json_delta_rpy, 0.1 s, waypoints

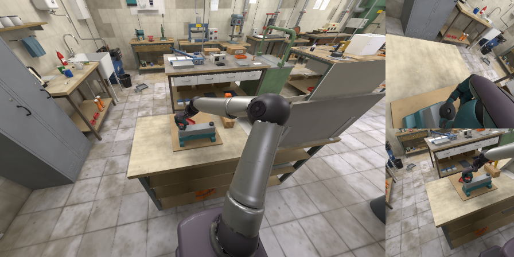R 622 98 147, -1 -1 -100, 74 67 -1, 16, tips 14 24 124, 15 65 125, 7 45 63, -10 42 57, -22 42 52. Base. Camera 23 137 708, 71 -14 -69, -19 -98 0

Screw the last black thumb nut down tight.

{"arm": {"position": {"x": -0.3, "y": -1.0, "z": -0.7}, "rotation": {"roll": 0.5, "pitch": -0.5, "yaw": -40.1}, "grip": 0.01, "thumb": {"thumb_x": 3.4, "thumb_y": 13.7, "thumb_z": -2.8}, "index": {"index_x": 1.9, "index_y": -12.9, "index_z": -4.0}, "middle": {"middle_x": 0.0, "middle_y": 0.1, "middle_z": 0.6}, "ring": {"ring_x": -0.1, "ring_y": 0.4, "ring_z": -0.5}, "little": {"little_x": 0.3, "little_y": 0.1, "little_z": -0.2}}, "base": {"forward": 0.0, "left": -0.3, "turn_left": 0.0}}
